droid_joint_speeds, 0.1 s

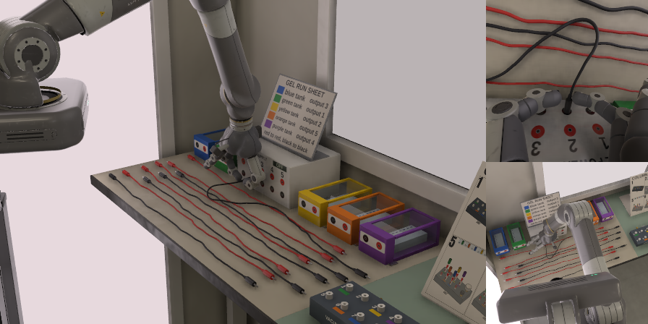R joints -21 62 12 96 -11 19 -93, 543 331 812, 3 18 -98, -51 85 14, 15, tips 0 -21 158, 30 122 160, 0 18 160, -30 122 160. Torso joints 888. Base. Camera 293 -1493 1590, 13 92 -36, 99 -14 -1

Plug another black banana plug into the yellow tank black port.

[0.01, -0.09, 0.01, 0.07, 0.00, 0.02, 0.01, 0.90, 0.000, 0.012, -0.001, 0.000, 0.000, 0.000, 0.000, 0.000, 0.000, 0.000, 0.000, 0.000, 0.000, 0.000, 0.000, 0.00]
